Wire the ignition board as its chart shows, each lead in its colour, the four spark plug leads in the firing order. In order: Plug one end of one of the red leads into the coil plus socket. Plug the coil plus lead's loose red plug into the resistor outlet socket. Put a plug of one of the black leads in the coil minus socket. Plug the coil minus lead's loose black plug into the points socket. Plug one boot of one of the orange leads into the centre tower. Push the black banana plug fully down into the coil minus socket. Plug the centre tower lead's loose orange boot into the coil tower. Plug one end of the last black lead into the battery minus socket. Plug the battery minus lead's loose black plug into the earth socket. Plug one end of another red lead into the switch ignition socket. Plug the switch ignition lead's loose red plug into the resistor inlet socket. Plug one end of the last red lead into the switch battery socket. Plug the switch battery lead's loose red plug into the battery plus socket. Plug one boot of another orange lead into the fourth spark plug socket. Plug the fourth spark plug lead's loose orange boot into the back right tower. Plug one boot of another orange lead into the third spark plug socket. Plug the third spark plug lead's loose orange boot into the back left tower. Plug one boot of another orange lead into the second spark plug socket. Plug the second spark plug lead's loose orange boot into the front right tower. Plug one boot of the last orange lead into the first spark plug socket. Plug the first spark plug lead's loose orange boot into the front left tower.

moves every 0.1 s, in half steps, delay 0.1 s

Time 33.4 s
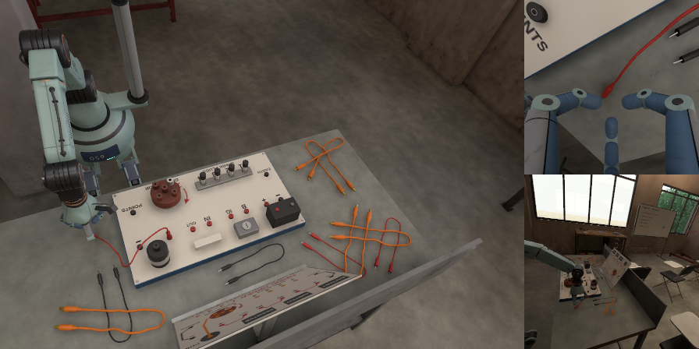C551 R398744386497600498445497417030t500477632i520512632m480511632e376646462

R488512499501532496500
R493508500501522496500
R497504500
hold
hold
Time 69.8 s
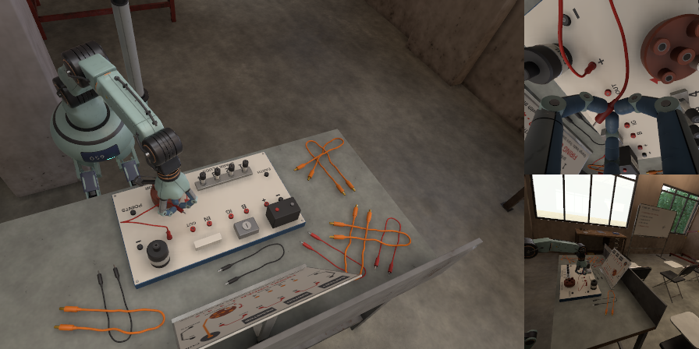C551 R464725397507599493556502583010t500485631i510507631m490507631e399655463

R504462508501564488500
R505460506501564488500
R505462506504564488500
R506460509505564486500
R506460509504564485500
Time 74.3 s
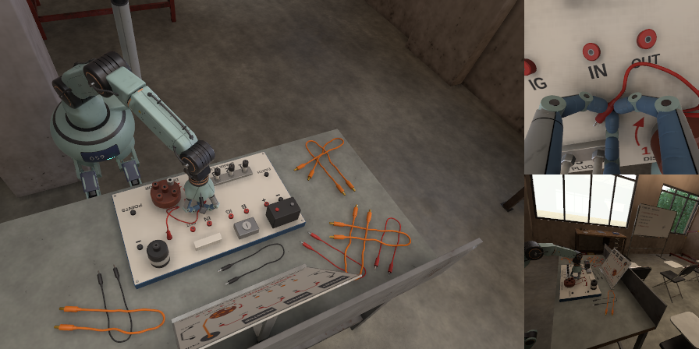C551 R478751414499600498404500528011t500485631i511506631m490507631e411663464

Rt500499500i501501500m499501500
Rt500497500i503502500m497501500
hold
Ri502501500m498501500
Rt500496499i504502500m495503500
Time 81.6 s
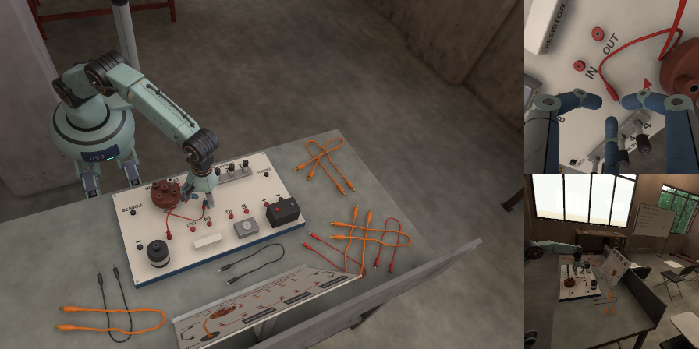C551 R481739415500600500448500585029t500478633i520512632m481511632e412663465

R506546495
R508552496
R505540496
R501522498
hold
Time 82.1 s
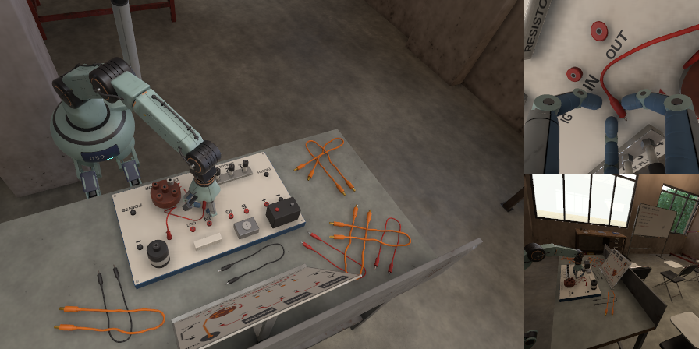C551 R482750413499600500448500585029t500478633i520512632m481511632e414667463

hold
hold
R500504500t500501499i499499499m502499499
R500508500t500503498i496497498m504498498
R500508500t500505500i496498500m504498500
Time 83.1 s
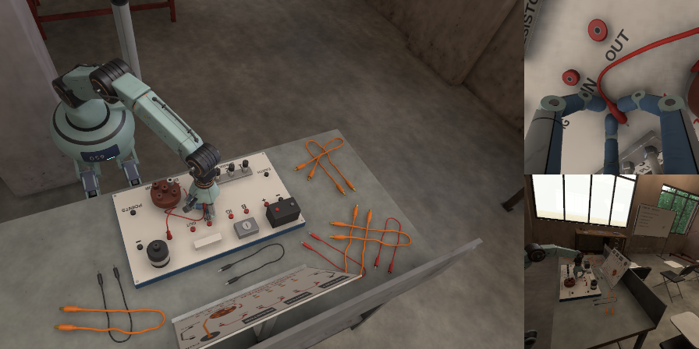C551 R482752413500600500448500585016t500484632i514508632m486508632e415668463

Rt500504500m499501500
Rt500499500i499499500m501500500
Rt500500499i495497498m505498498
Rt500502498i492495496m507496496
Rm506497497
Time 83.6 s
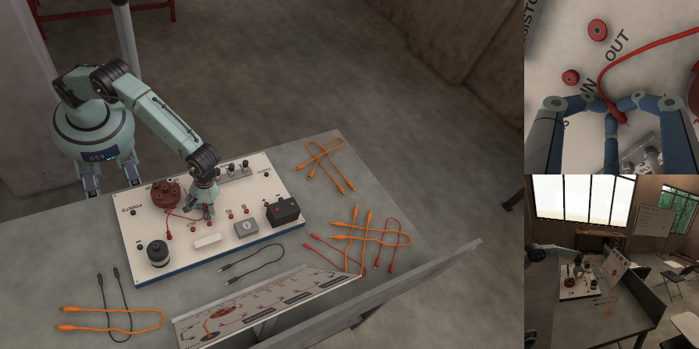C551 R482752413500600500448500585014t500486632i514508632m487507631e415668463

hold
Ri494497497m505499498
hold
Rt500503499
Rm505499498
R502498501
R502490501i493496497
R500484500
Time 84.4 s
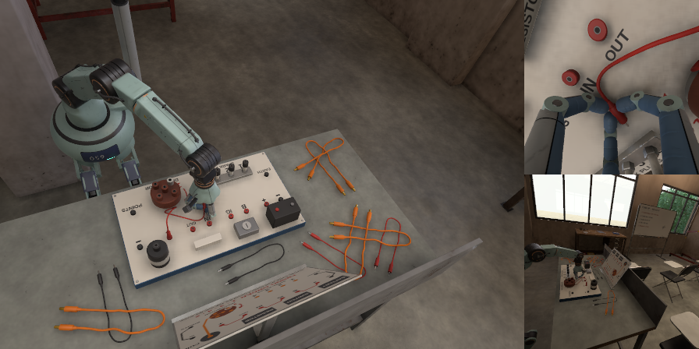C551 R482752413499600500448500585010t500488631i513507632m489504631e415668463

R500480500m505499498
R500478500t500503498
R500476500
R500476500i492496496
R500478500
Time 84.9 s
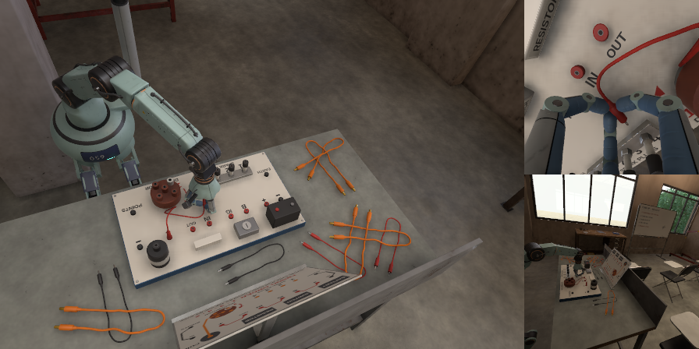C551 R482746413500600500448500585010t500488631i513507632m489504631e414666464

R500484500
R500490500
hold
R500498500
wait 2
R498496496492502501500t500504498i491495494m506499496
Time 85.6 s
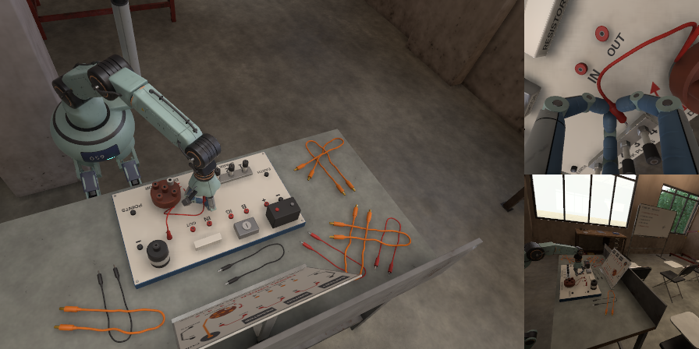C551 R482742413500600500448500585010t500488631i513507633m489504631e413666464

R499490492482504504500i490494494m508498496
R498482486468504506500t500505497i490494493
R496476479454504508500
R493470470441502508500
R492472461434500505500m507500496
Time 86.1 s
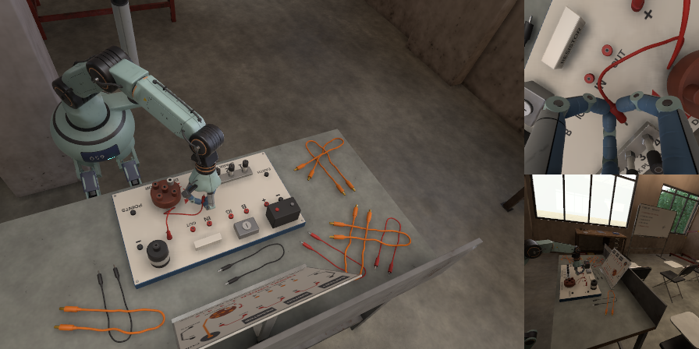C551 R481739409495597477450518585008t500489631i513508633m490502631e412661469

R489482454432494501500
R487492448434488498500
R488504446444482495500
R488516449454480495500
R488524459466482495500
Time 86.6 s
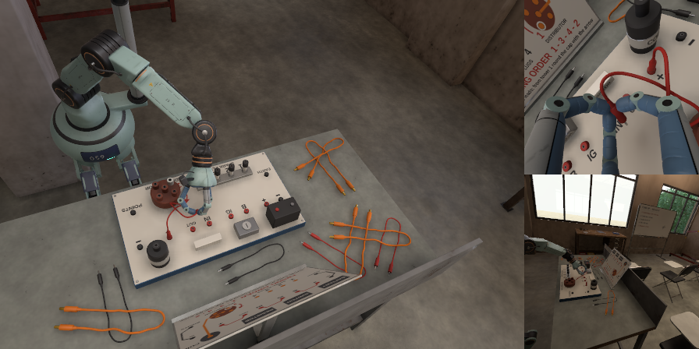C551 R478734395499568426445561557008t500489631i513508633m490502631e409654475

R492526474479484494500i489494493m508499496
R495522486490490497500
R498516493496496499500
hold
R498504499
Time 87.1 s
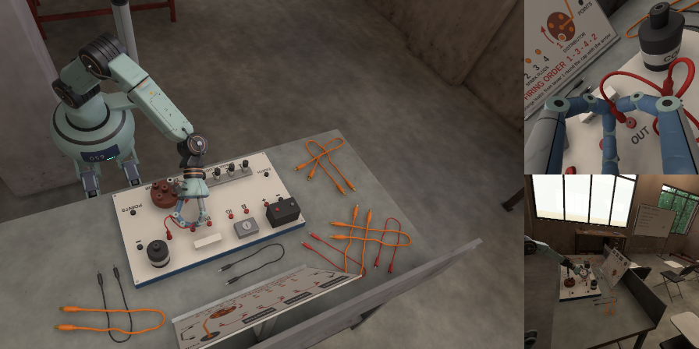C551 R477739388511553416442572538008t500490631i513508633m490502631e408655473

hold
hold
R497502500498500499500
R496502499497500498500
R496504499496500499500
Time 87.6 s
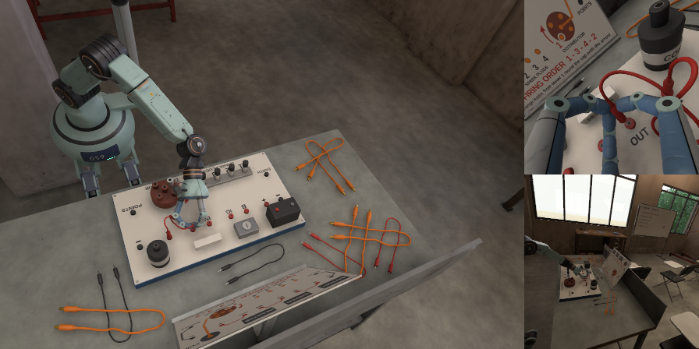C551 R476740388511552416442573538008t500490631i513508633m490502631e409655472

R496506499496500499500
R498508499
R502508497
R504508498
R501508498
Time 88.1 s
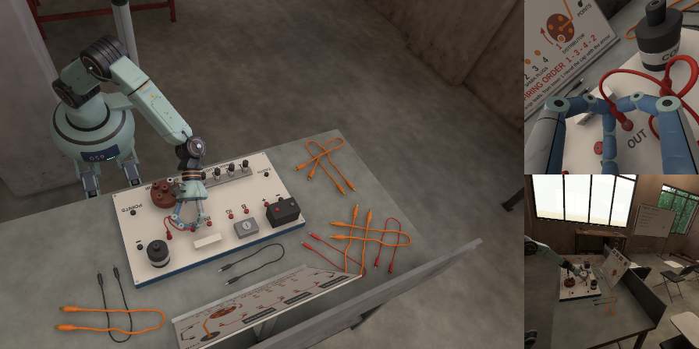C551 R476742387511550414443574536008t500490631i513508633m490502631e409656472

R500504500
hold
hold
hold
hold
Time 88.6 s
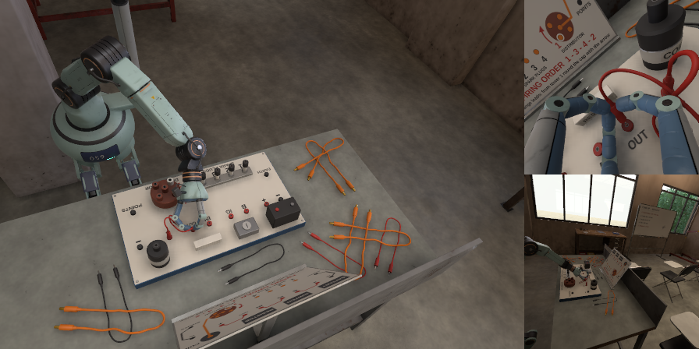C551 R476742387511550414443574536007t500490631i513507633m491501630e410656472

hold
R499500504
R498500509t500504498i490495494m506501497
R497500510
R497502510t500503499
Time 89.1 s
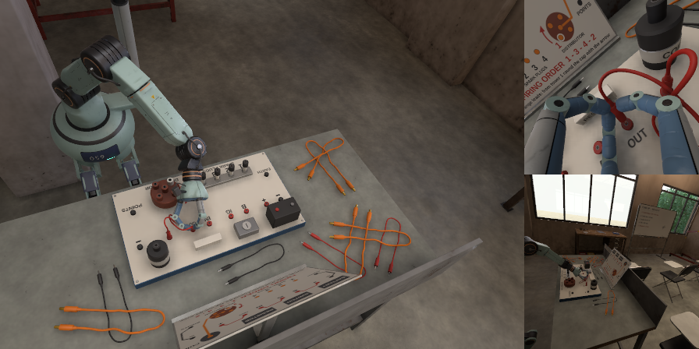C551 R476742388511550414443574535007t500490631i513507633m491500631e409656472

R500502510m505502497
R500502510
R498504509
R498504509i491495495
hold
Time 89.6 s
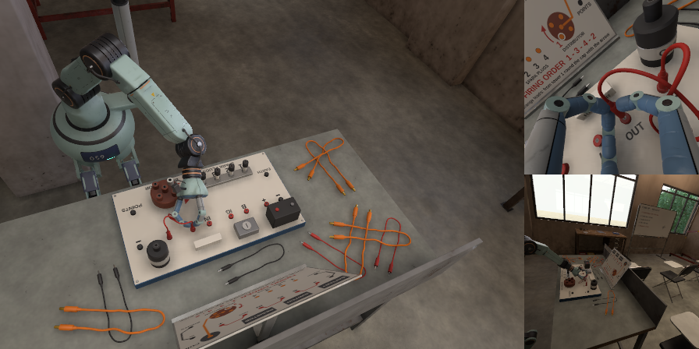C551 R476742390511550414443574535008t500489631i513507633m491500631e409655473

hold
hold
R499502504
R498502506
R498502506
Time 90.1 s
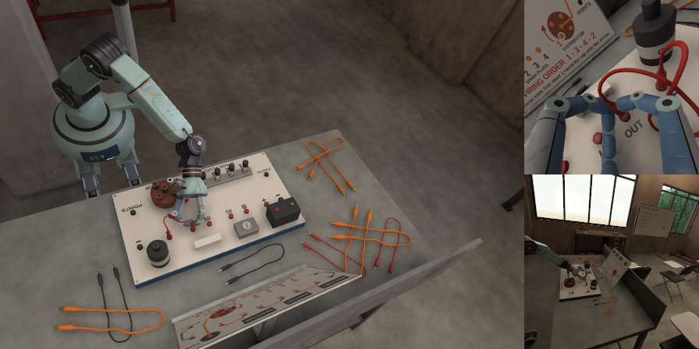C551 R475742391511550414443574535008t500489631i513507633m491500631e409655473

R496502505
hold
hold
hold
R502502501t500507496i486492490m510500494
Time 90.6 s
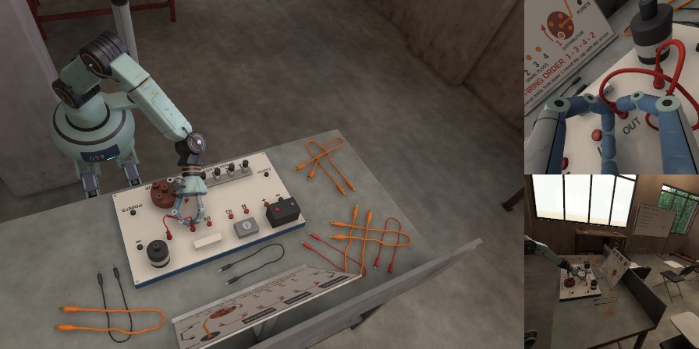C551 R475742392511550414443574535008t500490631i513508634m491500631e409654474

R503504500t500511492i480489484m516496488
R501506498t500512491i479488482m517495486
R500508500t500512492
R500508500
R502512501
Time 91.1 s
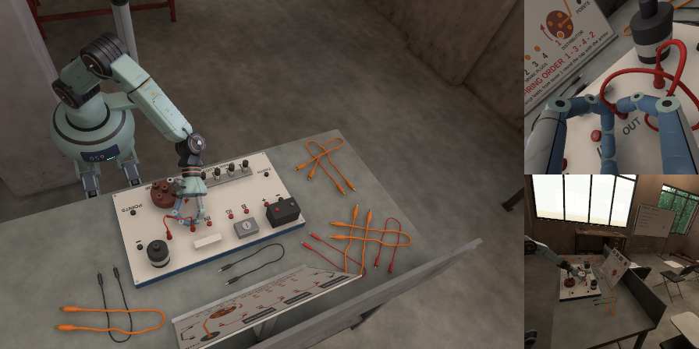C551 R475742392511550414443574535006t500491630i512509633m492499630e409655473

R502514501
R502516501i479487483
R502518501
R502520501
hold
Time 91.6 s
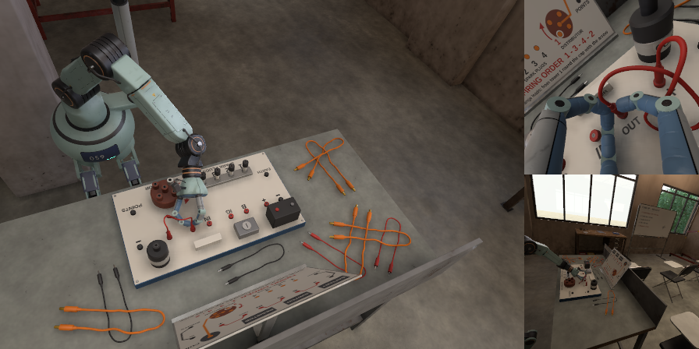C551 R475743392511549414443574535006t500491630i513507633m492498630e410655473

hold
R500510503
hold
Ri480488484m515498488
Rt500510494i481489486m514499490
R500508503i482490487m512499491
R500504503t500506496i486492490m509501494
R500502503t500498500i495497496m500506499
R500500503t500491502i504502499m491511502
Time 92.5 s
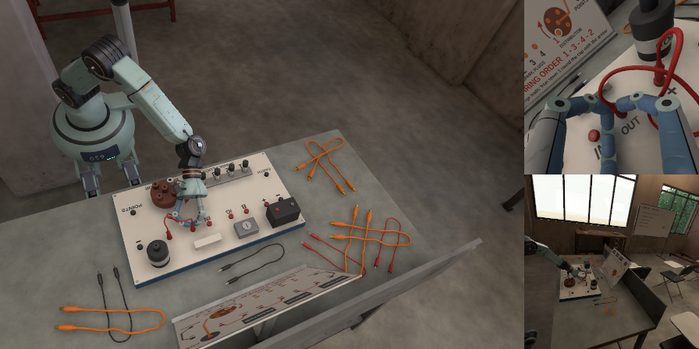C551 R475744391511550414443574535006t500490631i513508633m492498630e410656473

R500498503t500492502i503501500m493510503
R500496500t500489502i505504500m489510503
R499496502t500494500i505503500m491509501
R500494507m492508501
R499490514t500499500m494507500
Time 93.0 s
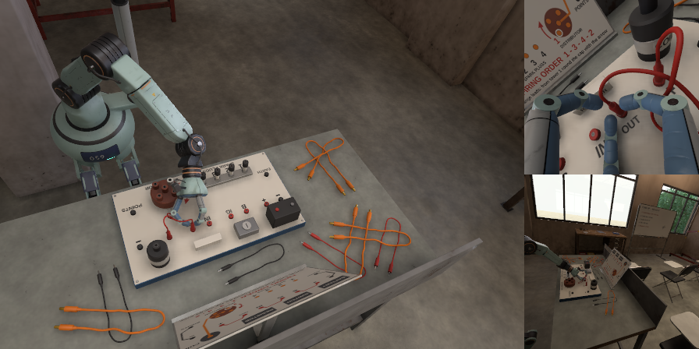C551 R475743392511550414443574536027t500478633i518510633m482510632e409655473

R498480523m495505501
R496468529t500499500i501501500
R496456529501504496500m502498500
R495450526503508490500m503496500
R496448522504514481500m503496500
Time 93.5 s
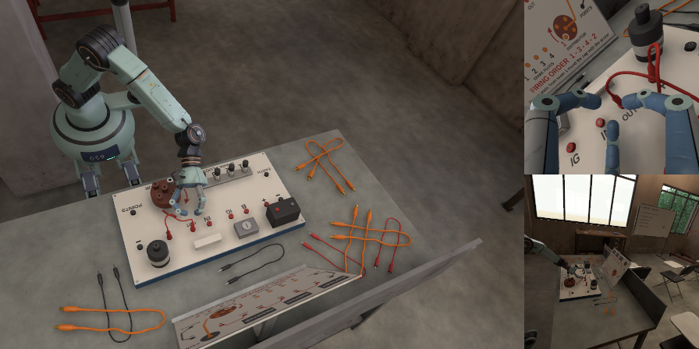C551 R474736398511550414444575536035t500477632i520512632m476516633e406650478

R496448515506522469500m503497500
R496452505508528459500t500503499i496498498m503498498
R496456499509534452500t500499500i500499500m501500499
R492464494508538449500t500500501m500500501
R490468490510542447500t500499501i501500501m500500501
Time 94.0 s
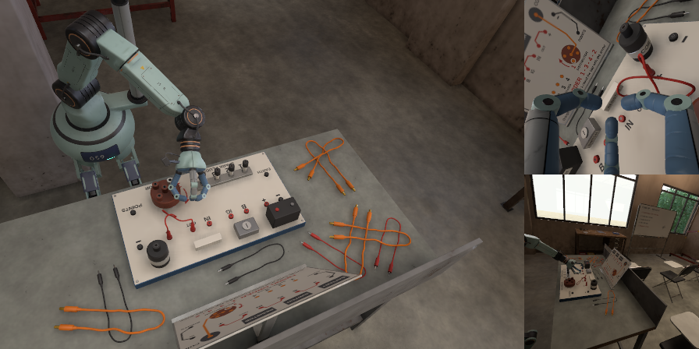C551 R473723402509552415480584550029t500478632i519511632m480511632e400644482

R486478485510542450500t500503499i496498499m503498499
R482484481509542452500t500501500i500500501m501500500
R475492476509544452500
R472496474509546452500i501501501
R470498473508548453500m499500500
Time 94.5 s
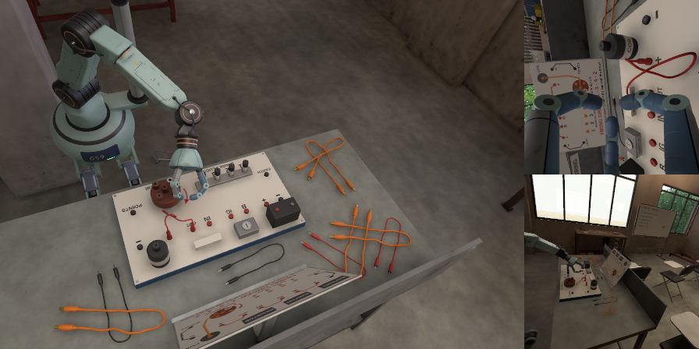C551 R468718397501557418542574552028t500478632i519510633m481511632e397643481

R470498473508548453500
R470500473506548455500
R472500471505548456500
R473500472505550456500
R470500473504550455500
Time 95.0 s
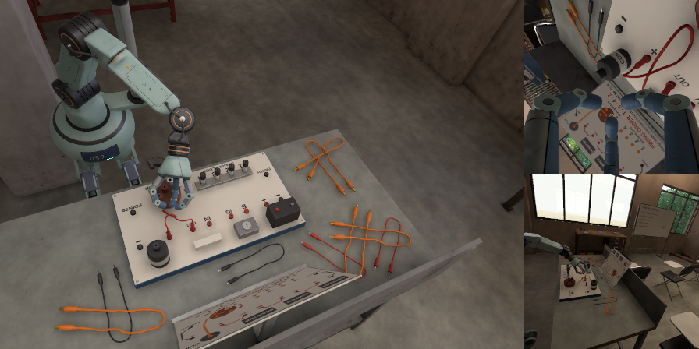C551 R460717390491564424587542525029t500478633i519511633m481511632e396644478

R470498473502550454500
R470498473502550457500
R470500473502552457500
R472500474500548460500
R482498484501530476500
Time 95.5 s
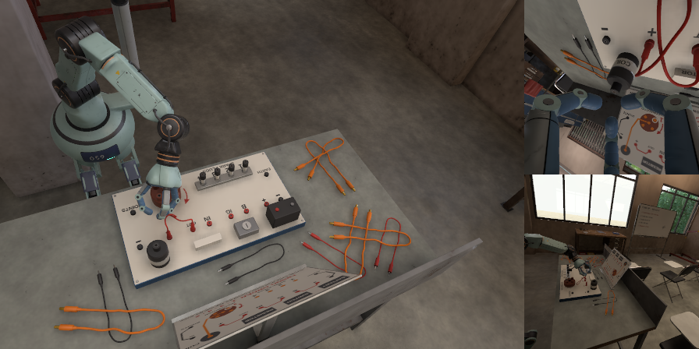C551 R451718383485572432598501479029t500478633i519511633m481511632e395645474

hold
hold
hold
R488500489499522482500
R475500476499544464500
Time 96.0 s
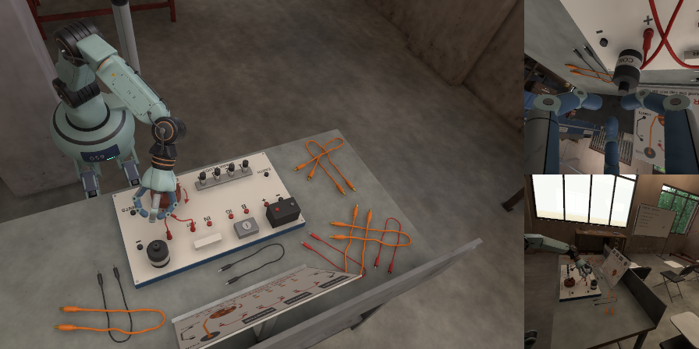C551 R449717381484574434594490466029t500478633i519511633m481511632e395646473

R469500472500552460500
R469500472500554460500
R470500473498554459500
R470500473497554460500
R469498474498554463500
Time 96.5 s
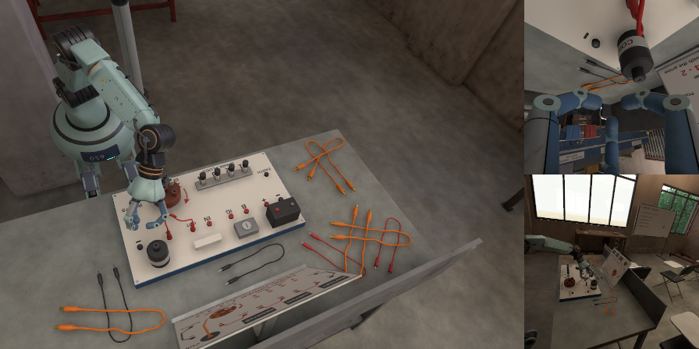C551 R442718374482579442558461429029t500478633i519511633m481511632e393647469

R470498473498554463500
R470500473499556462500
R469500472499556462500
R469500472498556463500
R469500474498556466500
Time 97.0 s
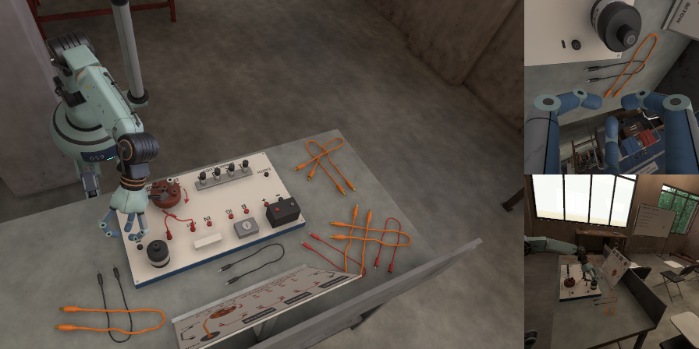C551 R433717366483585450497449414029t500478633i519511633m481511632e391649465

R472504477498556466500
R475510476499558464500
R479518482502556467500
R485526486504556468500
R490534490506558469500
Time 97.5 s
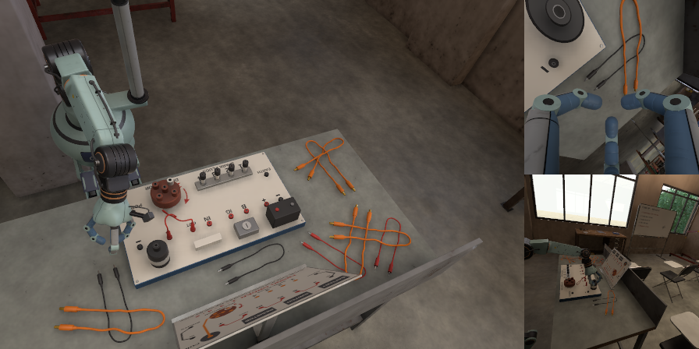C551 R426720360487590458438460433029t500478633i519511633m481511632e389652459

R493540492508560469500
R495544494508560469500
R494544495509560472500
R494544495510560473500
R495544494510560473500
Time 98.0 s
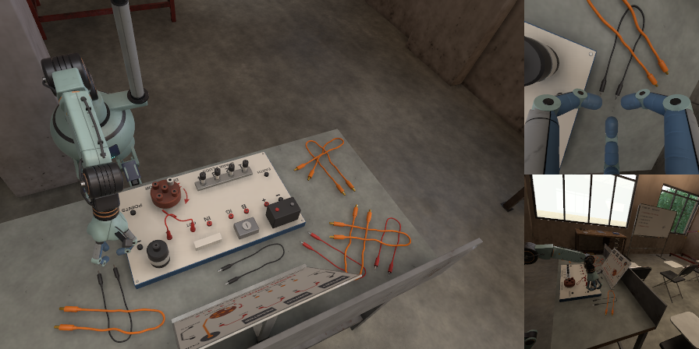C551 R424731359493596471403487478029t500478633i519511633m481511632e388658452

R494544495511560476500
R494542495512558477500
R495536496513552480500
R495530496509542484500
R497522498507530490500
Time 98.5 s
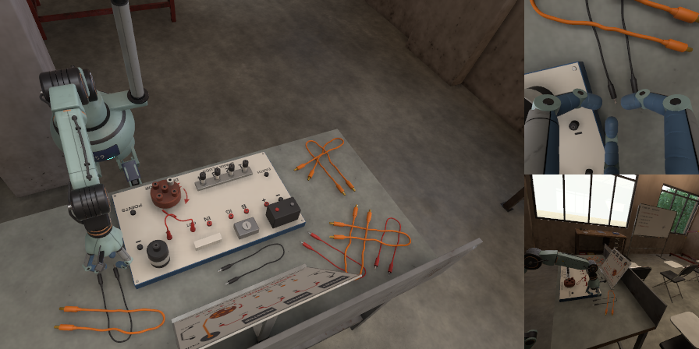C551 R423742358502599484406508533029t500478633i519511633m481511632e387665446

R498512499505520494500
R498506499502510497500
hold
hold
R501500496t500498500i502501500m499501500
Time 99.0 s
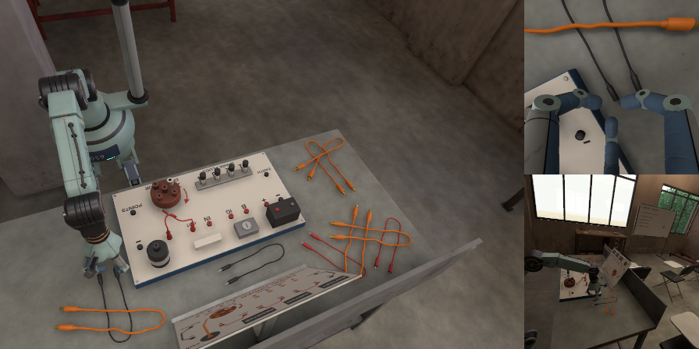C551 R423746357505599487414511549029t500478633i519511633m481511632e386667444

R499500492497498500500t500495500i504503500m496502500
R497498488496494502500
R495496484496494502500t500496500i504503500m496502500
R494498481494494501500t500496500i504502500m496502500
R496498479494494501500t500496500i504502500m496502500
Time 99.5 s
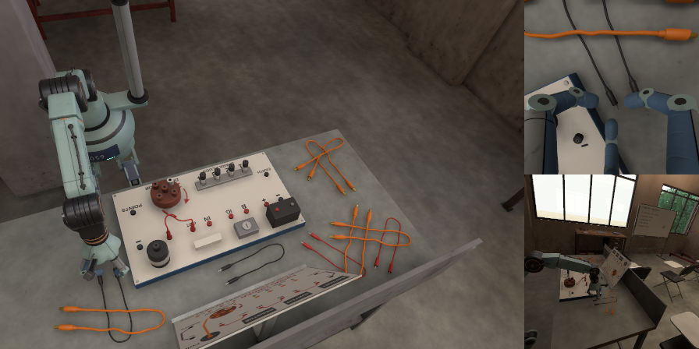C551 R422745355505599485412511546038t500473633i523514633m477513633e386668443

R497498480496494502500t500495502i505502502m495503502
R496498479496492502500i506503505m494504505
R496498479494492501500t500494505i506503505m494503506
R494496481494494501500i505503506m495503506
R494498481496494502500t500494507i504503505m496502505
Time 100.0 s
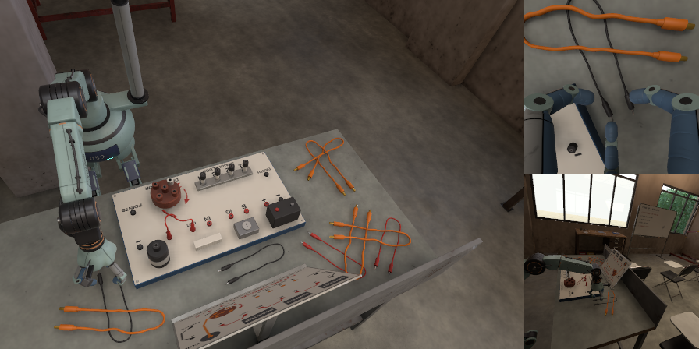C551 R421745349505598481409512539054t500466636i531518637m469518637e386671441

R496498479495494504500t500497504i503502504m497502504
R496500479495494504500t500495507i504502506m496502506
R496502482494494501500t500498502i502501504m498502504
R495518486t500495503i503501503m498502503
R496530492497498500500t500497502m499501501
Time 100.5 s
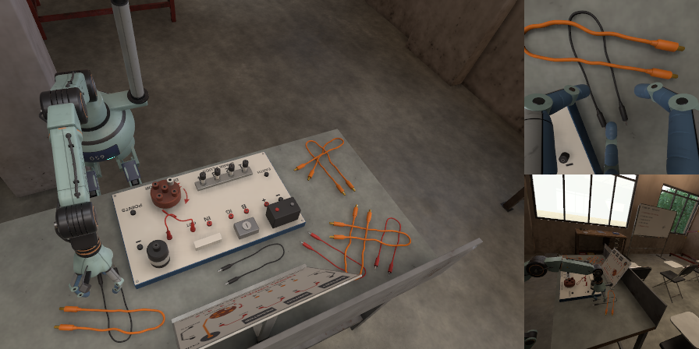C551 R420745343504597477407512533070t500458645i537522645m462522645e386674438

R496534495
R495530496
R488522493
R482510491
R482500491
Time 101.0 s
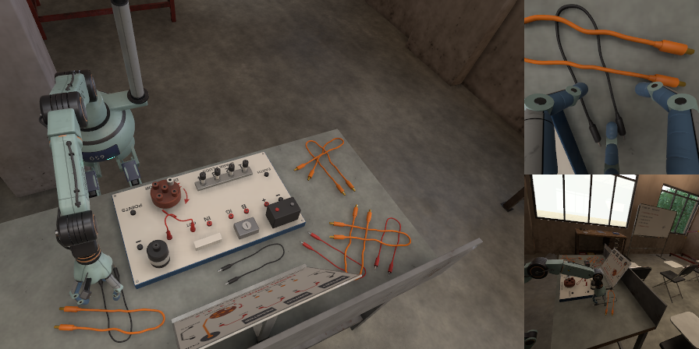C551 R418752341504597476406512532073t500455647i539522646m461522646e386677437

R485492494t500501500i498499500m502499500
R494480498t500505499i493496499m507496499
R500468503t500511498i486493497m513492497
R506470512503504500500t500504494i497499494m503498494
R510476520506508499500i501501494m499500494
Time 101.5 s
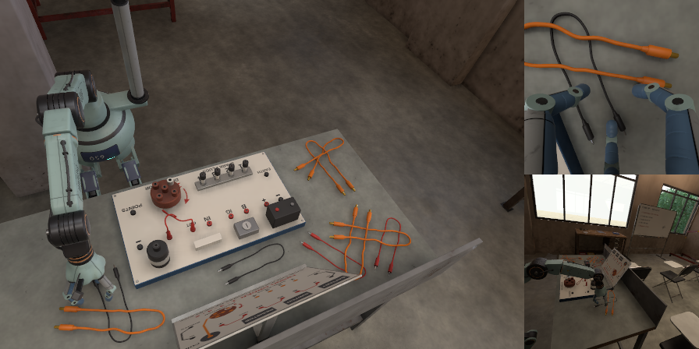C551 R415748340504597475406512532060t500461646i532518645m468519645e384676437

R516486529507510498500t500499495i503501495m498501495
R518496536508510496500t500504494i495497492m505497492
R518502539508512496500t500509492i497498494m503498494
R518502539507512498500t500509494i493496495m507496495
R517502538508512499500t500507497i497498498m503499498
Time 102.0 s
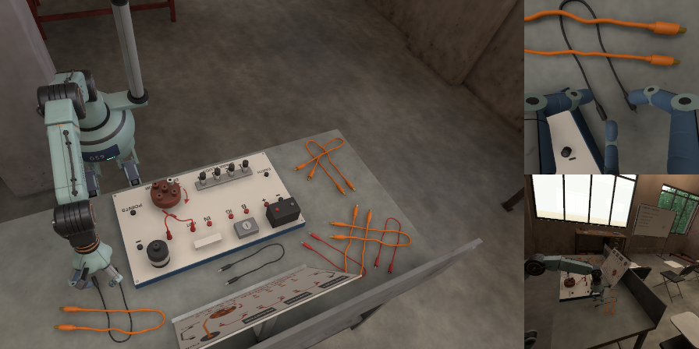C551 R419745349505598481410512542049t500467636i528516635m472516635e385671441

R516500535510510497500t500504499i492496499m507496499
R514502525507508498500t500504500i495497500
R510500517504506498500t500504500i496497500
Rt500495500i497498498m503498498
R500500503t500502500i499499500m501499500
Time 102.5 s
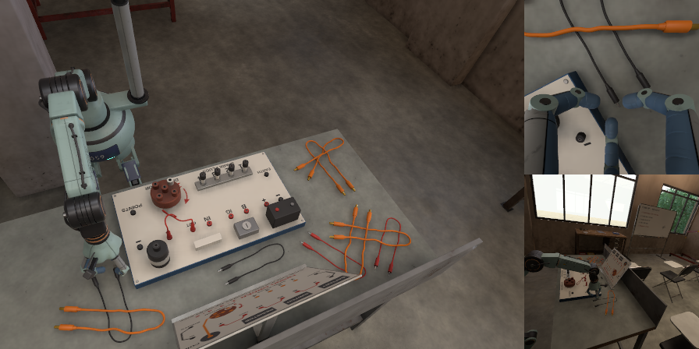C551 R423746357505599486414511550032t500476633i521512633m479512633e387667444

hold
Rm500500501
R501504498
R505520496
R508536493
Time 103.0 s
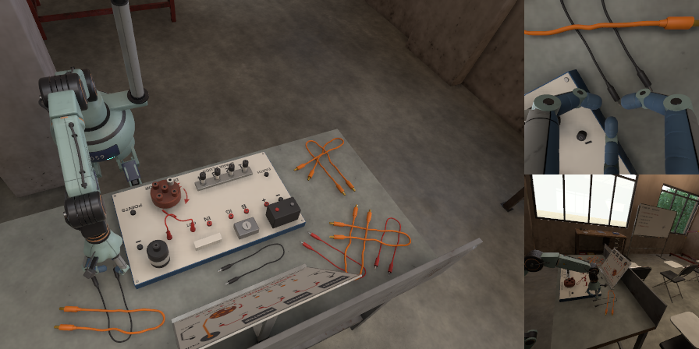C551 R423746357505599487414511551029t500477633i520511633m480511633e387667444

R510548493
R509552494
R506538495
R501522498i499500500m501500500
R500510500t500502498i496498498m503498498
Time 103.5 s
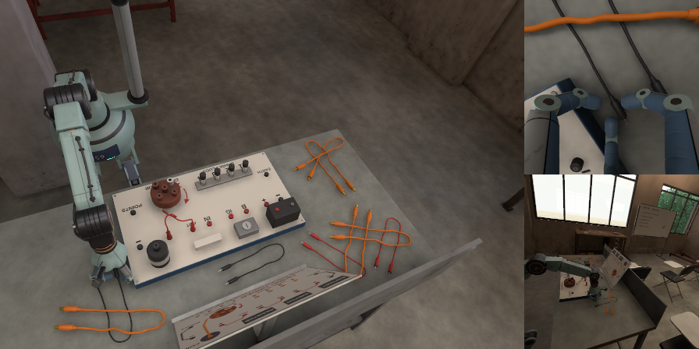C551 R425757356505599487414511551029t500477633i520511633m480511633e389673441

R500508500t500503498i494497497m505497497
R502506501t500504498i494497497m506497497
R502506501t500502500i497498499m503498499
Rt500503500i497498499m503498499
R500506500t500501500i499500500m501500500
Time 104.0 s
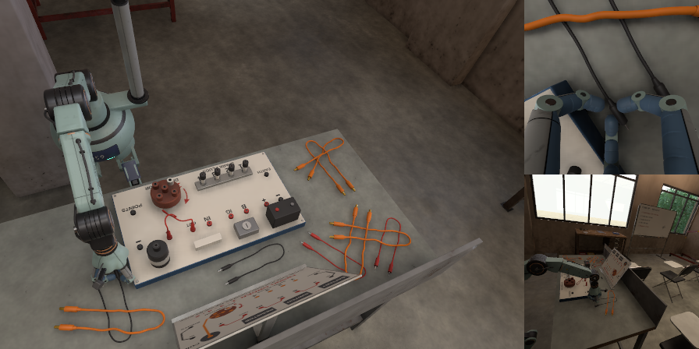C551 R425759356505599487415512551018t500482631i514508630m486508630e389673440

Rt500501499i498499499m502499499
Rt500501499i498499499m502499499
Rt500503500i496498499m504499500
hold
Rt500502500m504499500
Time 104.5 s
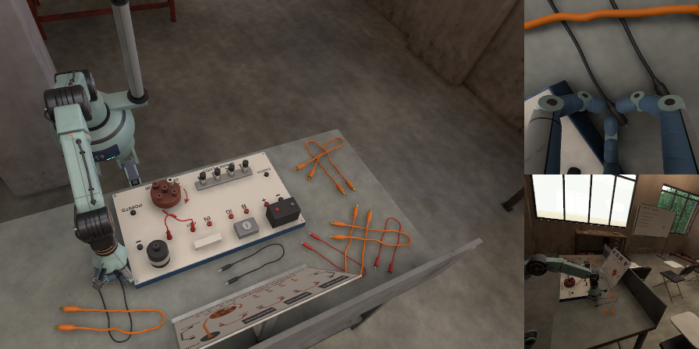C551 R425760356505599487415511551014t500484630i513507630m487507629e389673440

Ri496499499
R501498498
R501490498i495499498
R500482500i496499498m502500499
R500478500t500499500i497500499m501500499
